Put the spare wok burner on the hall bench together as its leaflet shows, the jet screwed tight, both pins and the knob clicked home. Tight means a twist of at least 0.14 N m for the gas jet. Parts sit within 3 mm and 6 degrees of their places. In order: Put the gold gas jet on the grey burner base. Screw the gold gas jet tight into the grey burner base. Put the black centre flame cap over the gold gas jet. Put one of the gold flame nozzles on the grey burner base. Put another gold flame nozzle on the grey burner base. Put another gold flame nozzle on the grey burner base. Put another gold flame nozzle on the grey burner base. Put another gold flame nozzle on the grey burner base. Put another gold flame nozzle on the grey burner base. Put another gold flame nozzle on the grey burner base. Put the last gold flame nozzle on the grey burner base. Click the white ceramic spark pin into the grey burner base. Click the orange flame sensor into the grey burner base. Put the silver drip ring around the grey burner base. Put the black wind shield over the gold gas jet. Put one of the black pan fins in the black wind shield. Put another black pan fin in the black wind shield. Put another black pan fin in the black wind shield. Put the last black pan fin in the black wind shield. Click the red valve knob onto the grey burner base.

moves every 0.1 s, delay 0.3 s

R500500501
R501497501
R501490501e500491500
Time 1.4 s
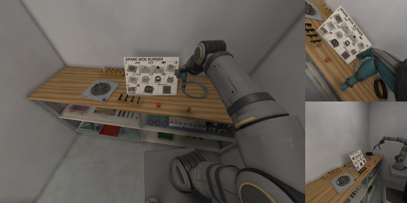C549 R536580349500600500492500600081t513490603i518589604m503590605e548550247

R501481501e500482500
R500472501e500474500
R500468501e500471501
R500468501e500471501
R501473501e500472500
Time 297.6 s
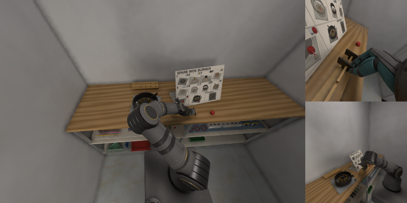C549 R571663359510594534600491496002t513531604i520544606m505545605e494578296

R501474500m499490495
R496456502500499500500
R488443506500496500500e505472466
R473444512500493500500e503475462
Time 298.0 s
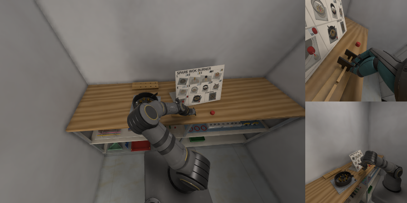C549 R571662359510594534600491496000t513533604i521545605m505545605e494577296

R458454518500491500500
R444469524500489500500
R436482527500487500500
R432492529500486500500
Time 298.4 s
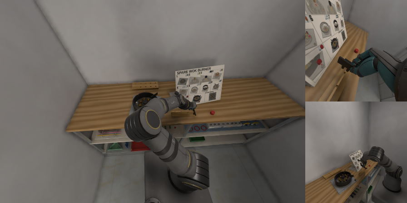C549 R566645361508594534600491501000t513533604i521545605m504544605e495569287

R431497529500485500500
R430499529500484500500
R430500529500483500500
R430500529500483501500
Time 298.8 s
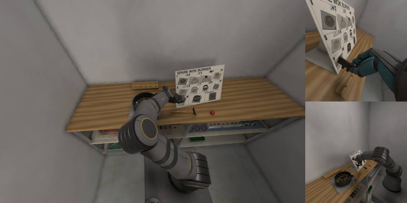C549 R545639370503594535599491515000t513533604i521545605m504544605e493569279

R430500529500483501500i497489495
R431500529500483501500
R431500529500483501500
R431500530500484501500
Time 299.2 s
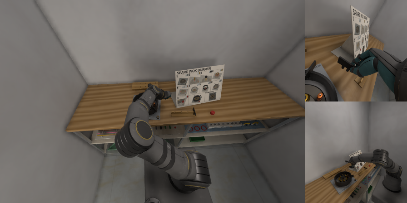C549 R522639379497594535594491532000t513533604i521545605m504544605e490572278

R431500530500485500500
R432502529500486500500
R434506528500487501500
R445514523500490501500
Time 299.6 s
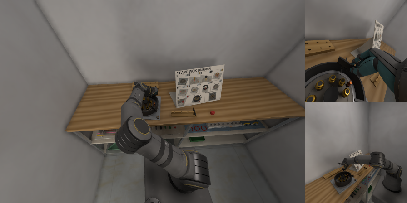C549 R499639388491594534587491549000t513532604i521544605m504544605e488576282

R462523517501493501500
R479523510501495501500
R492516505
R498507502
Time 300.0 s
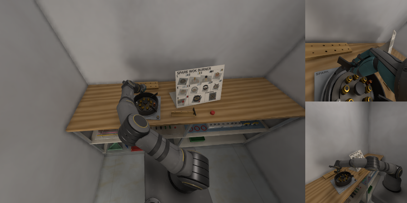C549 R478642396486594532579491560000t513532604i521544605m504544605e487583289

hold
hold
hold
R501499500500499500500
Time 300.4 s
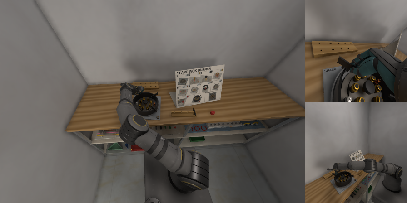C549 R474647398485594532577491563000t513532604i521544605m504544605e486588292

R501500500500497501500
R501501500
R501503500
R501507500
R501511500
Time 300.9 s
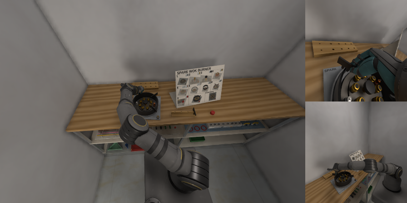C549 R474647398484594532577491563000t513532604i521544605m504544605e486588292

R501513501i496488495
R501513501
R501509500
hold
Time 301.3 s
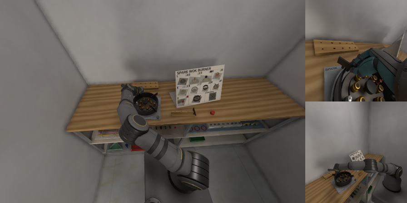C549 R474649398483593531576492565000t513532604i521544605m504544605e485588292

hold
hold
hold
R501498501
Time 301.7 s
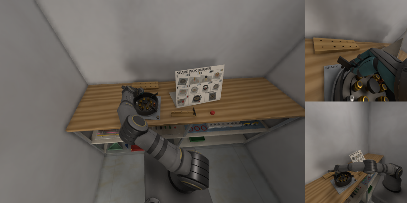C549 R474652398483593532576492565000t513532604i521544605m504544605e485590292

R500495501
R500494501
hold
R501497500
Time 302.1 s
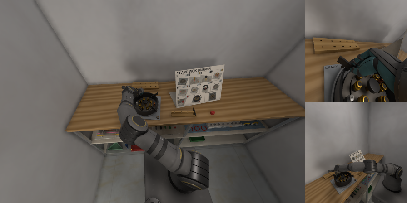C549 R474652398483593532576492565000t513532604i521544605m504544605e485590292

R501500500
R501503499t501520491i496488494
R501506499
R501505500
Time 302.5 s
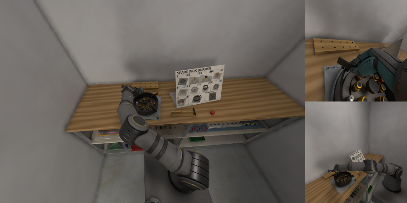C549 R474651398483593532576492565000t513532604i521544605m504544605e485589292

Ri498489495
hold
hold
R500498500
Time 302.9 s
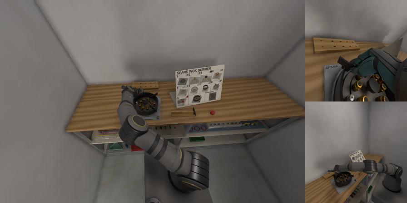C549 R474652398483593532576492565000t512532604i519544605m504544605e485589292

R500495500
R501494501
hold
hold
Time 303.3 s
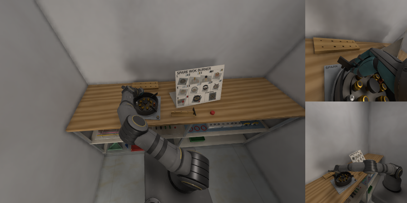C549 R474652398483593532576492565000t512532604i519544605m504544605e485590292

R502500501
R502504501
R502506501
R501506500
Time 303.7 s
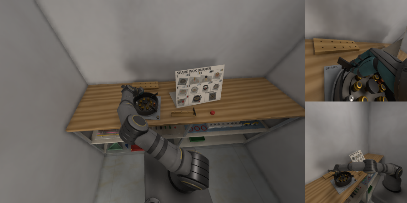C549 R474651398483593532576492565000t512532604i519544605m504544605e485589292

R501503500
hold
hold
R501503500
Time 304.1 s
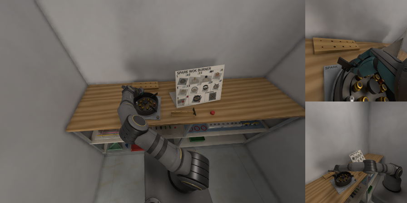C549 R475652399483593532576492565000t512532604i519544605m504544605e485590292

R501505500
R501505500
hold
hold
hold
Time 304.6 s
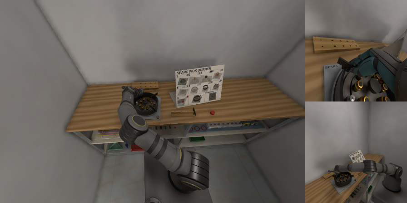C549 R475653398483593532576492565000t512532604i519544605m504544605e485590292

R500500500
hold
R499500500
hold
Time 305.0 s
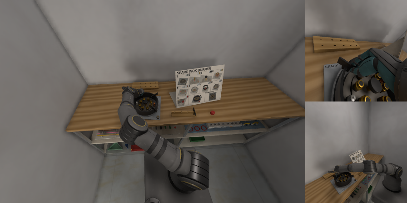C549 R475654398483593532576492565000t512532604i519544605m504544605e485591293

hold
hold
Rt501510496i499494497m501495497
Rt500499500i500499500m500499500
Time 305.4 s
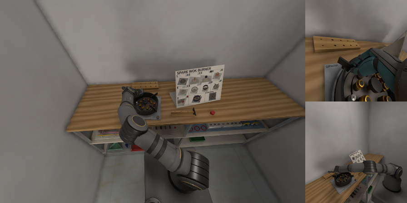C549 R474654398483593532576492565000t512532604i519544605m504544605e485591293

Ri500501500m500501500
Rt500499500i500501500m499502500
Rt500499500i500502500m499502500
Rt500498500i500503500m499503500
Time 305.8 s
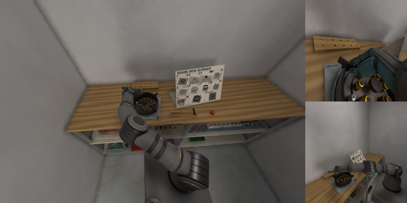C549 R474654398483593532576492565002t512531604i519545605m504545605e485591293

Rt500495500i500506500m500505500
Rt501496500m501505500
Rt501498500m502504500
Ri501501500
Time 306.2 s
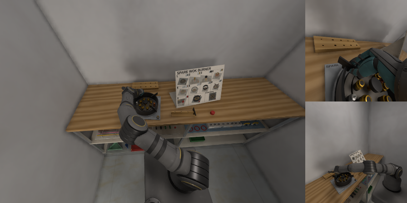C549 R474654398483593532576492565007t512529604i519548605m503548605e485591293

R501491500
R501475500
R511466497500501500500
R528467490500503500500
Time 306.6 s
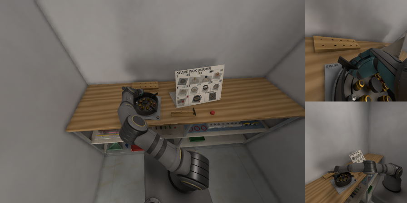C549 R474654398483593532576492565014t513526604i520552605m505553605e485591293

R547476483501506500500
R560487478501508501500
R567494475501511501500
R570498474501512501500
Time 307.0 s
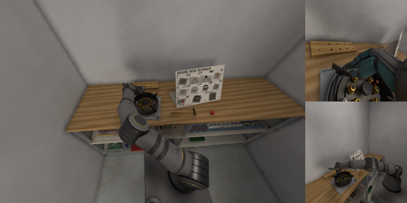C549 R479645397484593532577492563014t513526604i520552605m505553605e486585290

R571500474502513501500
R571500474502514501500
R571500474502515501500
R570500474502516501500
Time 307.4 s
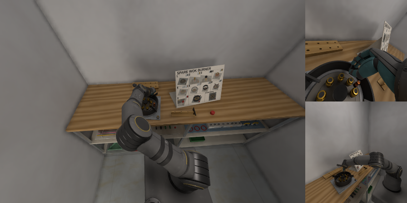C549 R500643389486593535584492554014t513526604i520552605m505553605e488576283

R570500474502517500500
R570500474502517500500
R570500474502516500500
R571500474502516500500
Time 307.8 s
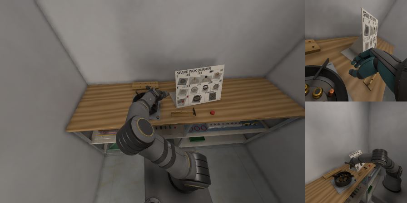C549 R523643381491591540591492540014t513526604i520552605m505553605e491572279

R570500474503516500500
R570500474503516500500
R570502474503515500500
R570504474502514500500
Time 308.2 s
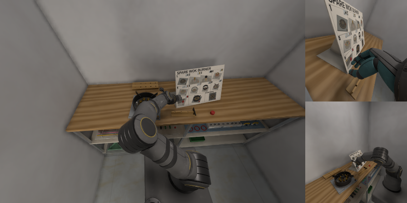C549 R545643373498590543597492522014t513526604i520552605m505553605e493570280

R566512475502512500500
R560523478502511500500
R547532483501509500500
R530536489501507500500
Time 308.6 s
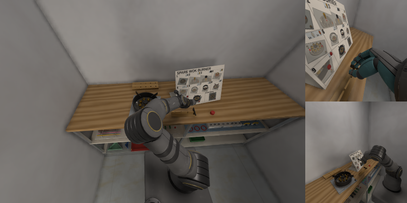C549 R568643364505589546599491506014t513526604i520552605m505553605e496568285

R515530494
R505519497
R502509499500501500500
hold
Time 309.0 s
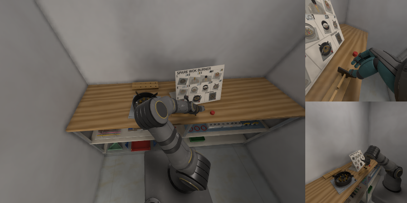C549 R582653359509588546600491496014t513526604i520552605m505553605e501569296

hold
hold
R500502500
R499505501
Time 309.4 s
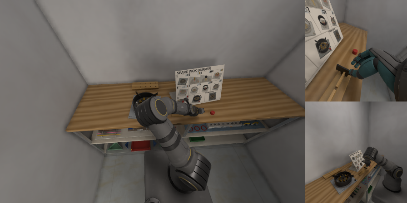C549 R583657359510588547599491495014t513526604i520552605m505553605e502572299

R500514501
R500521501
R501519500
hold
hold
